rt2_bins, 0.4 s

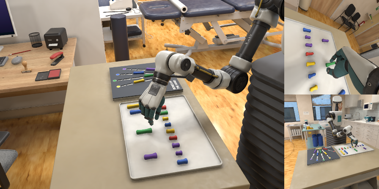R 560 -191 859, 4 -8 -100, 88 48 -1, 11, tips 15 28 124, 15 65 125, 6 43 74, -10 40 66, -21 39 60. Base. Camera 957 502 1458, -39 -76 -52, -87 48 -6

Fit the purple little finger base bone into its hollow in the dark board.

0 174 189 126 129 128 219 224 128 128 128 128 128 128 128 128 128 128 128 128 128 128 128 128 128 128
